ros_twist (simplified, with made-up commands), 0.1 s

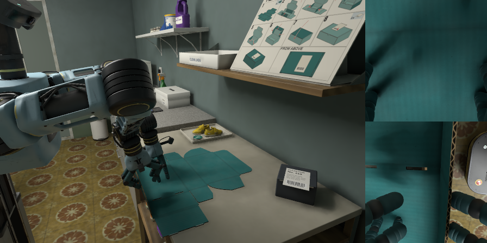R 375 -81 937, 21 0 -98, -98 -1 -21, 41, tips 19 -29 113, 19 28 113, -19 28 113, -19 -28 113. L 459 55 897, 16 -1 -99, -4 -100 0, 112, tips 19 66 131, 19 -66 131, -19 -67 131, -19 66 131. Base. Camera 257 -784 1403, 33 88 -33, 93 -37 -4

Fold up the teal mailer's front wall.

right_twist: {linear: {x: -0.037, y: -0.034, z: 0.117}, angular: {x: 0.05, y: 0.53, z: -0.78}}
right_gripper: {position: 0.041}
right_thumb: {thumb_x: 0.000, thumb_y: 0.000, thumb_z: 0.000}
right_index: {index_x: 0.000, index_y: 0.000, index_z: 0.000}
right_middle: {middle_x: 0.000, middle_y: 0.000, middle_z: 0.000}
right_ring: {ring_x: 0.000, ring_y: 0.000, ring_z: 0.000}
left_twist: {linear: {x: -0.053, y: -0.003, z: 0.077}, angular: {x: 0.01, y: 0.09, z: 0.04}}
left_gripper: {position: 0.112}
left_thumb: {thumb_x: 0.000, thumb_y: 0.000, thumb_z: 0.000}
left_index: {index_x: 0.000, index_y: 0.000, index_z: 0.000}
left_middle: {middle_x: 0.000, middle_y: 0.010, middle_z: 0.008}
left_ring: {ring_x: 0.000, ring_y: 0.000, ring_z: 0.000}
cmd_vel: {linear: {x: 0.000, y: 0.000}, angular: {z: 0.00}}
